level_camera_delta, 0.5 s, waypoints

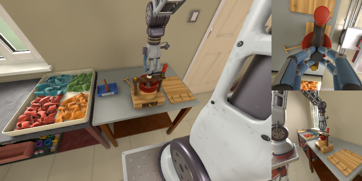R 84 313 453, 0 100 0, 36 0 -93, 6, tips 19 -11 145, 18 11 145, -18 12 146, -18 -12 146. Camera 583, 0 73 68, 100 0 0

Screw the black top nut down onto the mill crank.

R500500500500476500504t500498500i500503500m500502500r500498499
